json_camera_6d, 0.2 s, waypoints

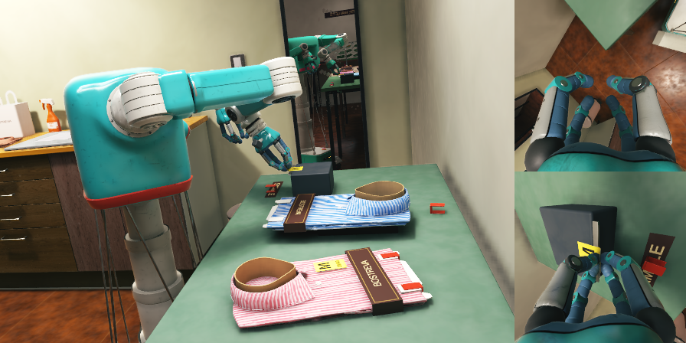R 85 -18 1385, 63 77 9, -37 20 91, 3, tips 0 -8 124, 8 0 125, 0 9 125, -8 0 125. L -57 -116 1613, 47 82 34, -17 46 -87, 28, tips 0 21 123, 21 0 123, 0 -21 123, -21 0 123. Base. Camera 1302, -13 -95 -27
{"right": {"position": [0.085, -0.018, 1.385], "rotation": [-0.684, 0.602, -0.413, -0.373, 0.198, 0.906], "gripper": 0.003, "thumb": [0.000, -0.008, 0.124], "index": [0.008, 0.000, 0.125], "middle": [0.000, 0.009, 0.125], "ring": [-0.008, 0.000, 0.125]}, "left": {"position": [-0.057, -0.116, 1.613], "rotation": [0.866, -0.357, -0.350, -0.166, 0.456, -0.874], "gripper": 0.028, "thumb": [0.000, 0.021, 0.123], "index": [0.021, 0.000, 0.123], "middle": [0.000, -0.021, 0.123], "ring": [-0.021, 0.000, 0.123]}, "base": [0.000, 0.000, 0.000]}

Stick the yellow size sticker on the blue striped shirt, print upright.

{"right": {"position": [0.085, -0.017, 1.385], "rotation": [-0.684, 0.601, -0.413, -0.373, 0.198, 0.906], "gripper": 0.000, "thumb": [0.000, 0.001, 0.120], "index": [-0.004, 0.000, 0.118], "middle": [0.000, -0.004, 0.118], "ring": [0.002, 0.000, 0.118]}, "left": {"position": [-0.057, -0.116, 1.613], "rotation": [0.866, -0.357, -0.350, -0.166, 0.456, -0.874], "gripper": 0.028, "thumb": [0.000, 0.020, 0.123], "index": [0.021, 0.000, 0.123], "middle": [0.000, -0.022, 0.123], "ring": [-0.021, 0.000, 0.124]}, "base": [0.000, 0.000, 0.000]}
